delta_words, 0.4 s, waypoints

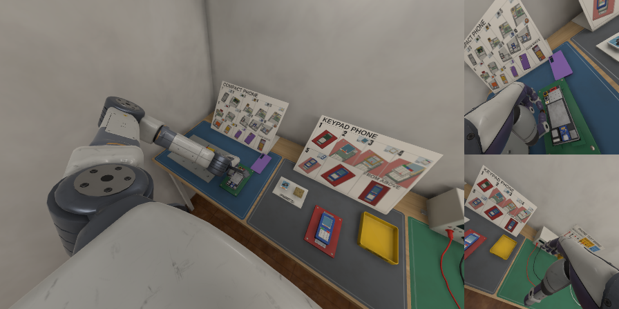R 554 274 -64, 0 100 0, 62 0 78, 96, tips 15 -12 123, 21 106 124, 4 106 125, -13 107 122, -28 104 102. L 7 640 420, 0 100 1, -41 1 -91, 1, tips 17 -34 106, 19 -56 108, 7 -45 64, -10 -41 57, -22 -41 52. Head 39 50. Camera 1540, 0 77 64, 100 0 0

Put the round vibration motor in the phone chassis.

R right 0 L right 4 down 17 near 58 cw 10 close 1t500496498i500504498m500500501r500500500l500500500
